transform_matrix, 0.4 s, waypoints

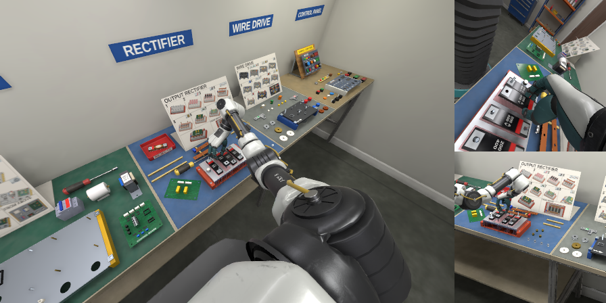R 480 -358 93, -5 7 -100, 0 100 7, 23, tips 15 28 124, 24 65 125, 6 65 125, -10 43 56, -22 42 51. Base. Head -40 48. Camera 53 -56 699, 51 -43 -74, -64 -77 0
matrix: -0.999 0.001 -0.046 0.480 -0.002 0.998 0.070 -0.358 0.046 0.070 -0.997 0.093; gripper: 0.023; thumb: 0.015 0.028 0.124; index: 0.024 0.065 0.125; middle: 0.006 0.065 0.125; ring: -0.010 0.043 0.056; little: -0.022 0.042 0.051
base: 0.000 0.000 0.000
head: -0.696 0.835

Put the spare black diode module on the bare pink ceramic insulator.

matrix: -0.999 0.005 -0.050 0.480 0.001 0.997 0.074 -0.358 0.050 0.074 -0.996 0.088; gripper: 0.008; thumb: 0.018 0.049 0.117; index: 0.022 0.053 0.122; middle: 0.006 0.057 0.122; ring: -0.011 0.043 0.056; little: -0.022 0.041 0.051
